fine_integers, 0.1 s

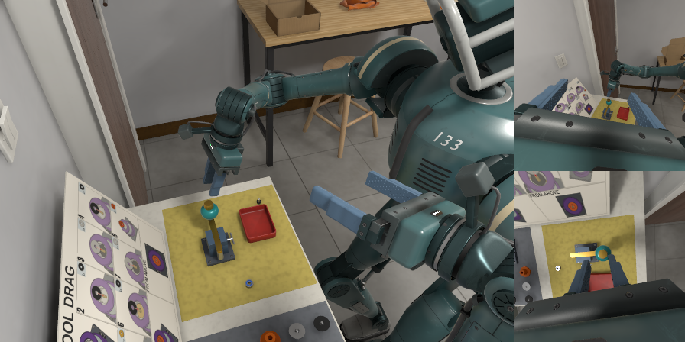R 499 -175 168, 33 4 -94, 12 -99 0, 33. L 368 174 461, 42 -90 -11, -86 -35 -38, 110. Base. Camera 577 486 841, -19 -69 -69, -96 29 -2
49935,-17537,16822,-30690,-1872,-5254,3268,36759,17350,46109,14766,-14106,16968,11000,0,0,0

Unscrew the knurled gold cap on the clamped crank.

50323,-17578,15989,-30789,-699,-4237,3268,36760,17350,46112,14766,-14107,16969,11000,-17,-2,0
